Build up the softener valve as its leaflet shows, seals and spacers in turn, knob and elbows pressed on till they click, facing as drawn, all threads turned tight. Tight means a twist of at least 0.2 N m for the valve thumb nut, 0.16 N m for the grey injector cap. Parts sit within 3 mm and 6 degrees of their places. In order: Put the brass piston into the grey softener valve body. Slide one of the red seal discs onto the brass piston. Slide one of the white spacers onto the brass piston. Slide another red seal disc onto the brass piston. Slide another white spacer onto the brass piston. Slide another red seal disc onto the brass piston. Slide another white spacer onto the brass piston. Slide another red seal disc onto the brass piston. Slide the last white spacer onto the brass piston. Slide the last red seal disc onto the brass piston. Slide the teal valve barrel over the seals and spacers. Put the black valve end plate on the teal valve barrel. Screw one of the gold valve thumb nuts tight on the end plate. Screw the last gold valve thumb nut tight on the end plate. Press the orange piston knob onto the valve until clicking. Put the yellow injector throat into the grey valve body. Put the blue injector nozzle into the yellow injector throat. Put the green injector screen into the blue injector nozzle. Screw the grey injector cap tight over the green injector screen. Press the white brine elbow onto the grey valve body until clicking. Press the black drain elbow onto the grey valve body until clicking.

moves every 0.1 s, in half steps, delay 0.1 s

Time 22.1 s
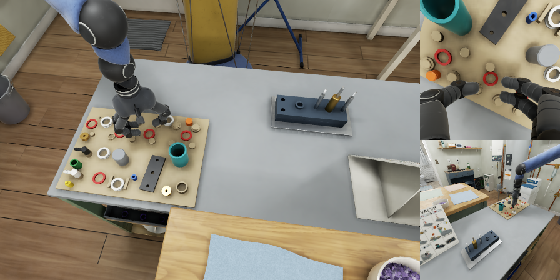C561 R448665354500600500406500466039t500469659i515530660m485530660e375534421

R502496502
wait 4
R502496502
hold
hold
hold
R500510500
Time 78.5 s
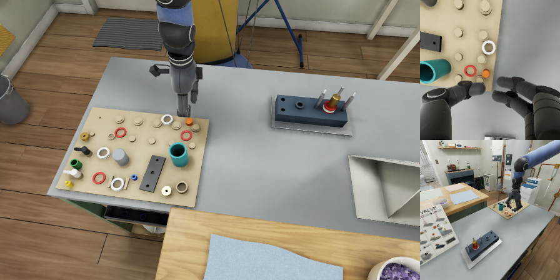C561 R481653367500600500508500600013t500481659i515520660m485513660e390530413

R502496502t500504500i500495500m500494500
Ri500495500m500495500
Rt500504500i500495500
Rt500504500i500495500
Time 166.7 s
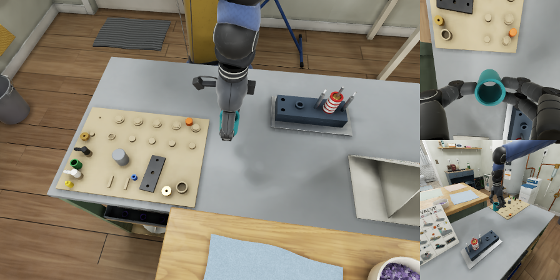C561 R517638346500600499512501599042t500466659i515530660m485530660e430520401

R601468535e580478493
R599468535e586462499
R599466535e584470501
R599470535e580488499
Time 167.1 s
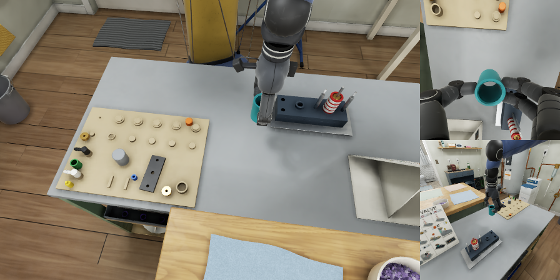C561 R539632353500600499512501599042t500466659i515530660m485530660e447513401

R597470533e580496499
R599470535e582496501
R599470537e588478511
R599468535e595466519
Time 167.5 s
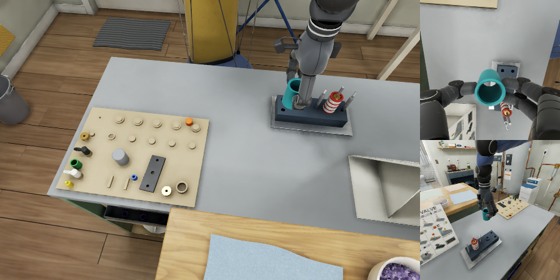C561 R560626360500600500512500599042t500466659i515530660m485530660e465509403

R599468535e593478519
R599472535e589492517
R593480533
R579496527
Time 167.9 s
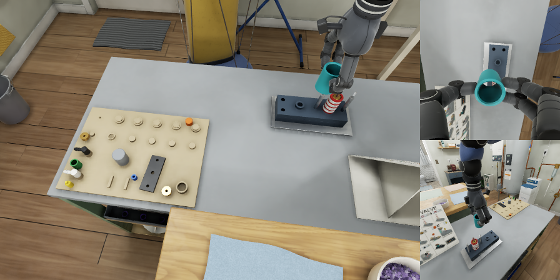C561 R582620368500600500512500599042t500466659i515530660m485530660e485505408

R561514522
R537534515
R518546507
R506548504
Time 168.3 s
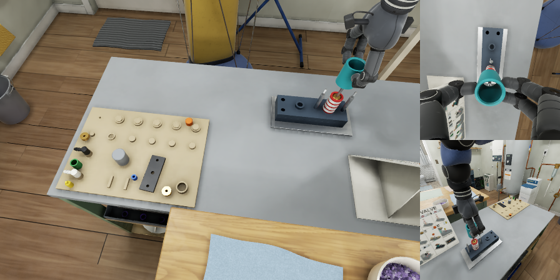C561 R593625372500600500512500599042t500466659i515530660m485530660e493510408

R502540504
R500528502
R500518504
hold
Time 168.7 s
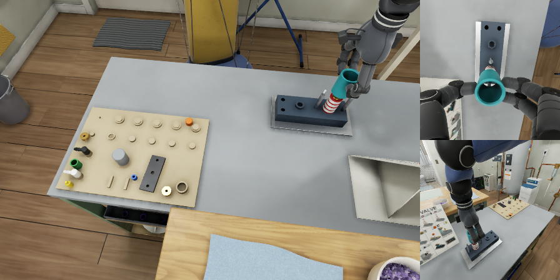C561 R593634372500600500512500599042t500466659i515530660m485530660e493515407

hold
hold
R502498502
hold
hold
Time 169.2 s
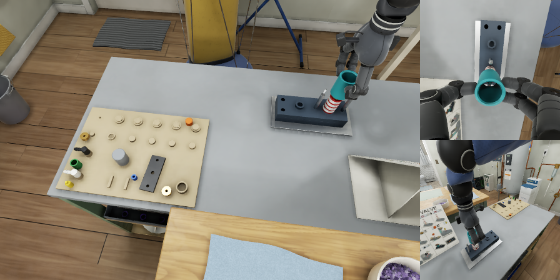C561 R593634372501600500512500599042t500466659i515530660m485530660e493515407

hold
R500506502502500500500
R500516502504500502500
R500520502
R502520502
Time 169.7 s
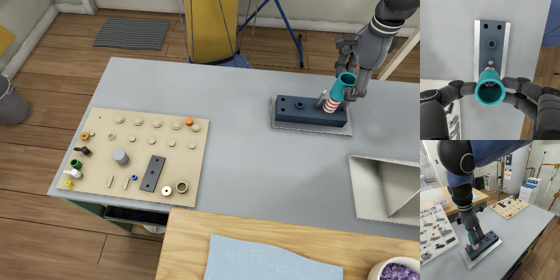C561 R593637372500600502512498599042t500466659i515530660m485530660e495518406

R502522504
R502524504
R500526504e510520498
R500526502i500492497e508520498
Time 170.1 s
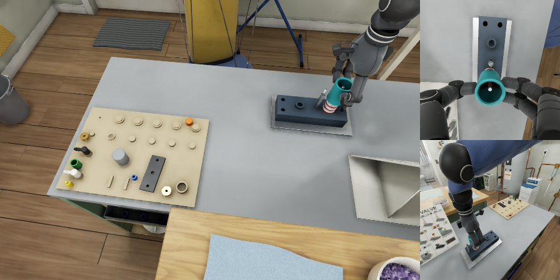C561 R593642372500600502512498599042t500466659i515530660m485530660e495521406

R502526502e508522498
R502526502e508524498
R500526504e508522498
R500526502
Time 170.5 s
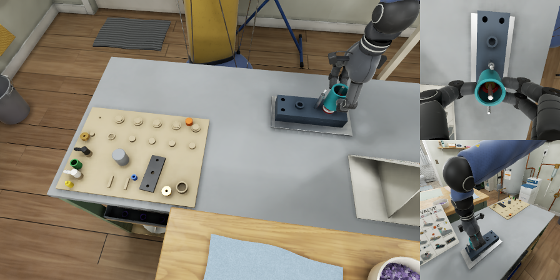C561 R593649372500600502512498599042t500466659i515530660m485530660e496525405

R502520502
R502516502
R500508502
hold
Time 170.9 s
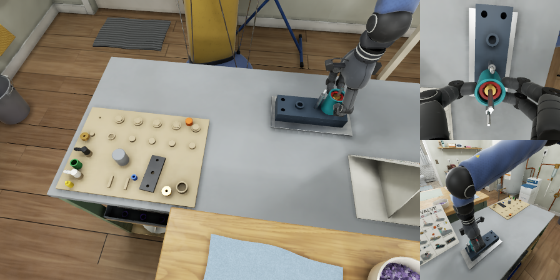C561 R593654372500600502512498599042t500466659i515530660m485530660e497527405

hold
hold
Rt500504499i500496499m500496499
Rt500499500i500499500m500499500
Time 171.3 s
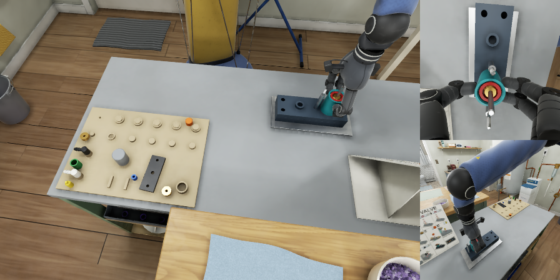C561 R593654371500600502512498599042t500466659i515530660m485530660e497527405

Rt500498500i500502500m500501500
Rt500498500i500503500m500503500
R500490504t500497501i500504500m500504500
R500478504t500497502i500504502m500505502
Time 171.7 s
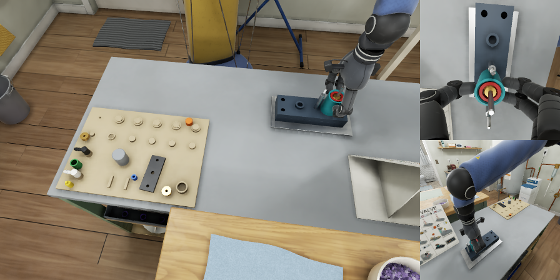C561 R593653372500600502512498599047t500463659i515533660m485532660e497527405

R502458502t500498502
R500442502i500503503m500503503
R492430500500502500500t500501501
R480426497500506500500t500502500i500501501
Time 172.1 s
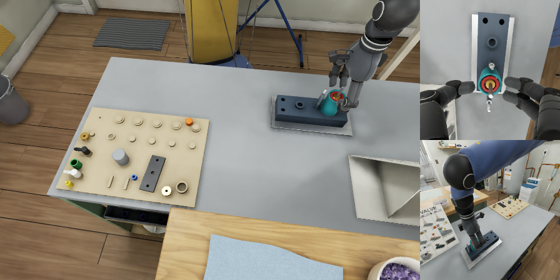C561 R592642371500600501513499599054t500461661i515537663m485537663e494520405

R458438487500514500500
R437458478502522500500t500501500e450480492
R421484473502528502500
R411500469500532502500
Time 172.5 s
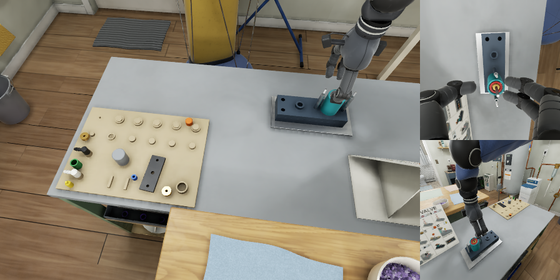C561 R579633366500600501528499596052t500462662i515537663m485537663e481514404

R405512467500534502500
R405514467500534500500
R405514469500534500500e424518488
R403514469500534502500e428516492
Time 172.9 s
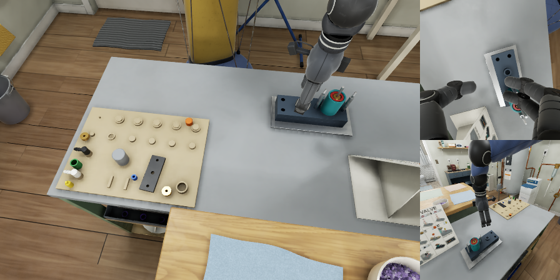C561 R558636358501600501552499586052t500462662i515537663m485537663e462518400

R405514469500532502500e430520494
R405516467500532502500e428522496
R405516467500534502500e430522498
R405514467500534500500e430522500
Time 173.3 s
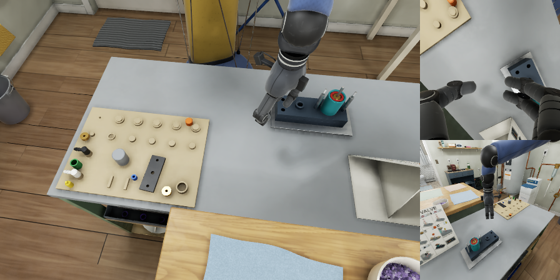C561 R537640350500600501572499570052t500462662i515537663m485537663e445521399

R405514467498534500500e432522502
R405514467498534502500e434522504
R405514469500532502500e440526504
R405516467500532500500e442524506
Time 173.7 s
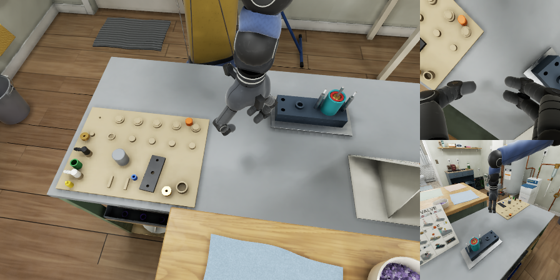C561 R515644342500600501587499549052t500462662i515537663m485537663e429525400

R405516467498534500500e442524508
R405514467498534502500e444522510
R405514469498534502500e448524510
R405514467500534500500e450520512
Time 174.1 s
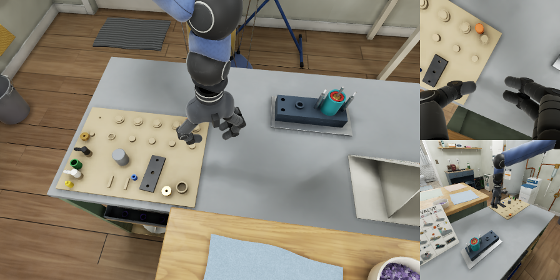C561 R494648334500600500597500525052t500462662i515537663m485537663e416529403

R405514467500534500500
R405512467498532500500
R405514469498532502500
R407516469498532502500
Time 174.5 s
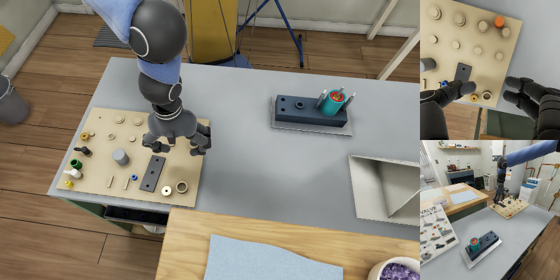C561 R473652326501600500600499500052t500462662i515537663m485537663e405533406

R417522471498530500500e474524507
R427530476498526500500
R449536484498518502500
R470538493500510502500
